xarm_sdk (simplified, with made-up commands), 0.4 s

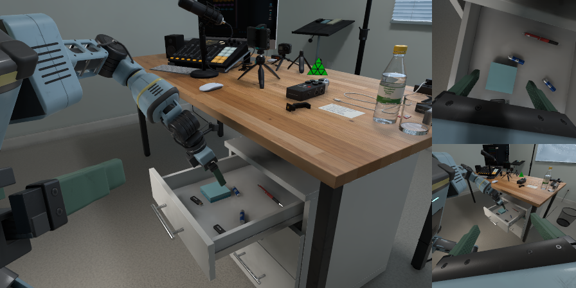R 431 -52 955, -3 95 -30, 97 10 21, 110. L 378 598 570, 31 28 -91, 69 -72 1, 101. Camera 621 -214 1085, -25 87 -43, 97 26 -3
right.set_servo_cartesian([430.7, -52.2, 955.3, 145.6, -68.7, 128.1])
right.set_gripper_position(850)
left.set_servo_cartesian([378.3, 598.2, 570.5, 179.2, -25.0, 44.0])
left.set_gripper_position(781)

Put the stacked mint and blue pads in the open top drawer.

left.set_servo_cartesian([358.3, 578.5, 645.2, 179.2, -25.6, 44.0])
left.set_gripper_position(847)
